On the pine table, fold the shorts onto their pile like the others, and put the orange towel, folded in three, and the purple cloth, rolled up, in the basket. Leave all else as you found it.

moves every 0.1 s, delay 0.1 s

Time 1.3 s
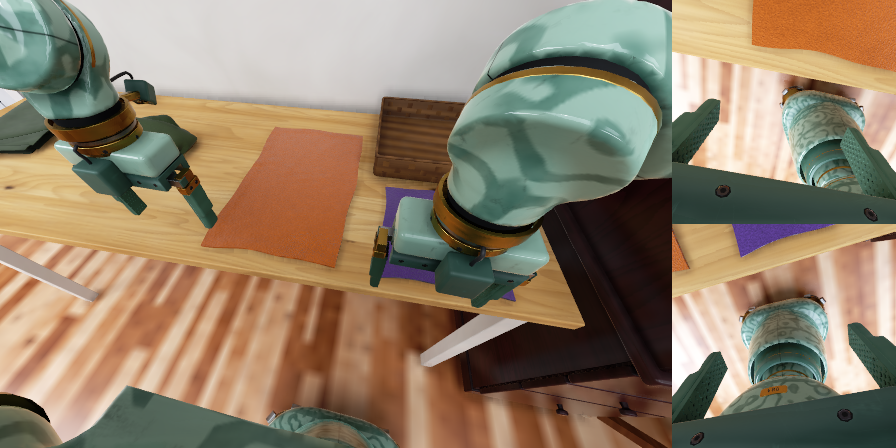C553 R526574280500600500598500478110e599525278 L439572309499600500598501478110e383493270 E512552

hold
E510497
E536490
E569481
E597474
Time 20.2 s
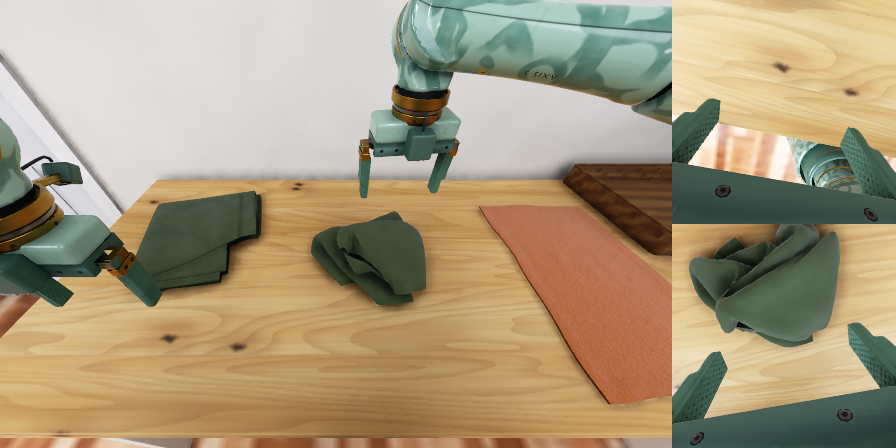C544 R527564336502600506600498506110e587515292 L424575293499600500600501499110e378496243 E500543

R495502496496508501500e496505503
R497501497497506501500
R498499498
R499500498
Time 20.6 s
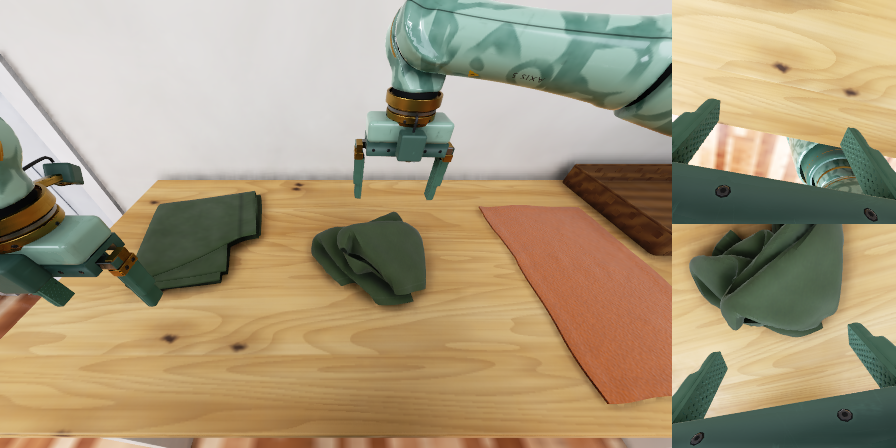C544 R525565335500600500600500496110e585517294 L424575293499600500600501499110e378496243 E500543

R500500499500500500500
hold
hold
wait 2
R501513487500500500495
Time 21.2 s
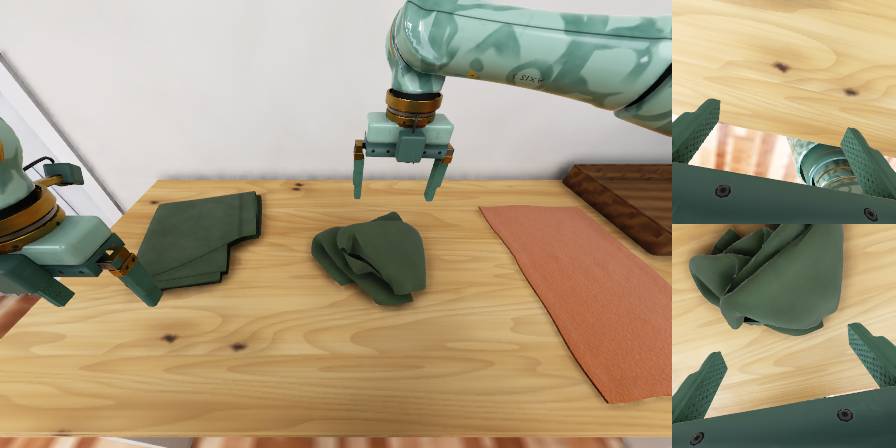C544 R525565334500600500600500496110e585517294 L424575293499600500600501499110e378496243 E500543

R501526474500500500489
R502532468
R502531468500500500484
R502531468
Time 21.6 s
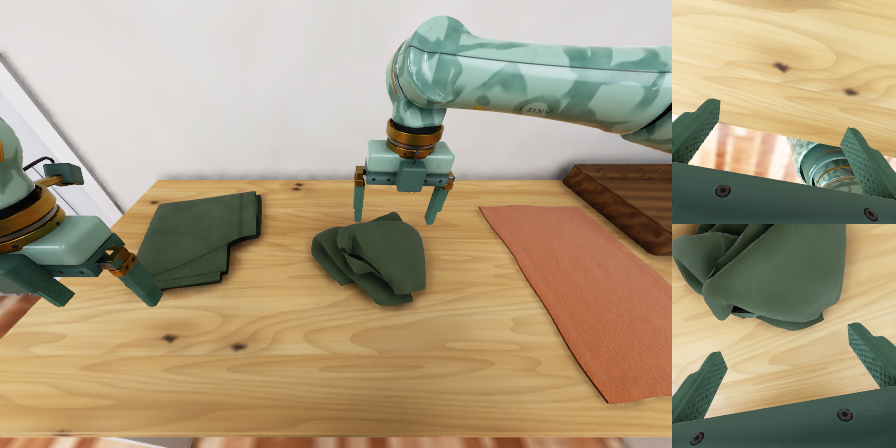C544 R525574326500600500600500496110e590520293 L424575293499600500600501499110e377496243 E500543

R502531468499500500480
R502532468e512519499
R502529471
R501518481
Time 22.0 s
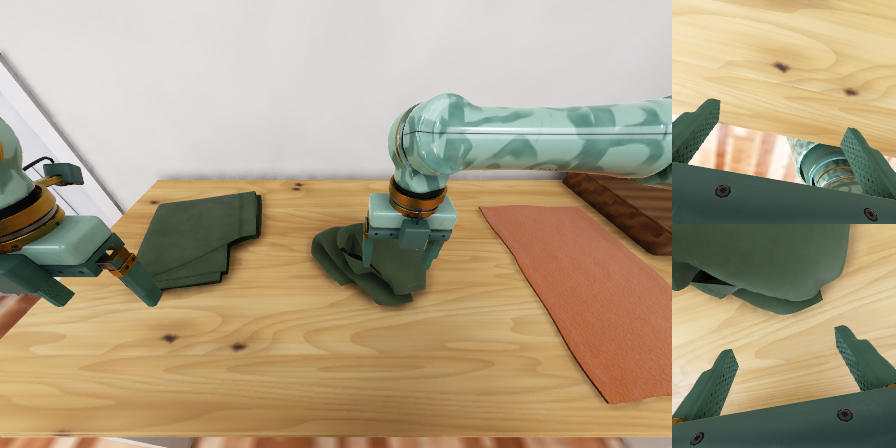C544 R526587313500600500600500496088e596527292 L424575293499600500600501499110e378496243 E500543

hold
R500500499
hold
R502501502
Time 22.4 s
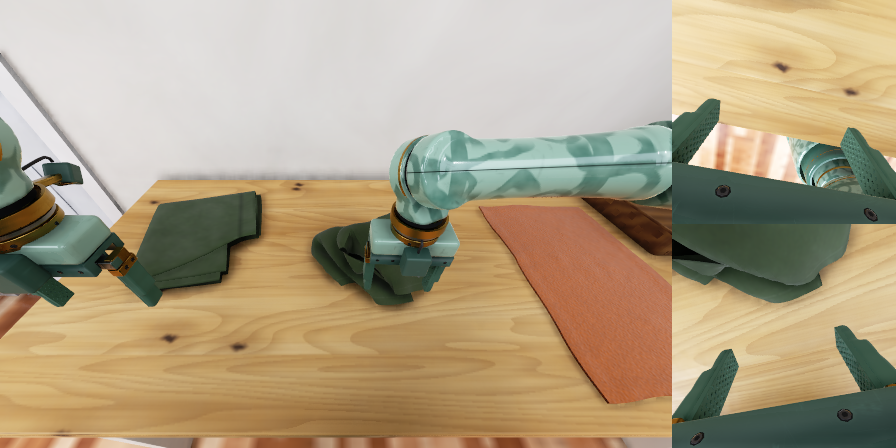C544 R526592308500600500600500496088e597529292 L424575293499600500600501499110e378496243 E500543

R509507510500497500500
R517515520501493500500
R521519525501491500500
R522519526500491500503
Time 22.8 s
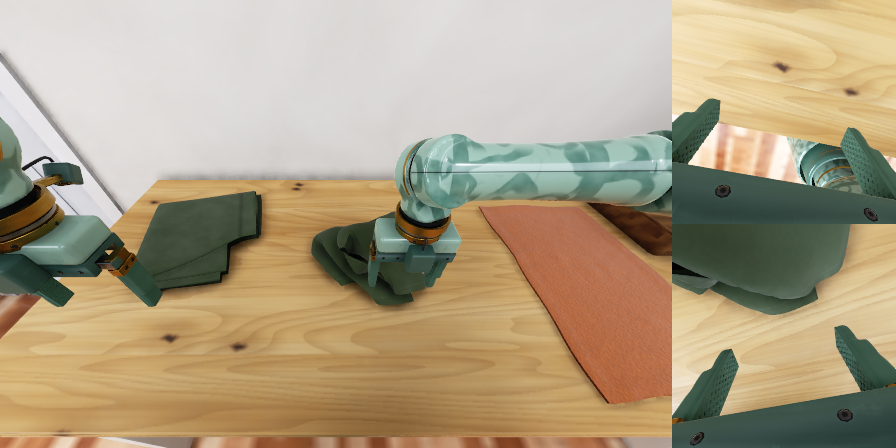C544 R530595312500600500600500501088e599533291 L424575293499600500600501499110e378496243 E500543

R521519526500491500500
R520519524501492500500
R512519515501495500500
R504518505
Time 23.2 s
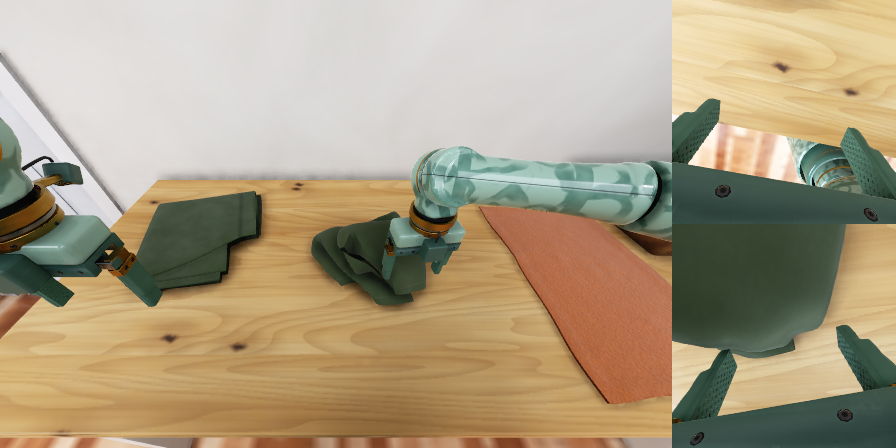C544 R539604323500600499599500514091e603541289 L424575293499600500600501499110e378496243 E500543

R500518500
R500519499
R500519499
R500517500
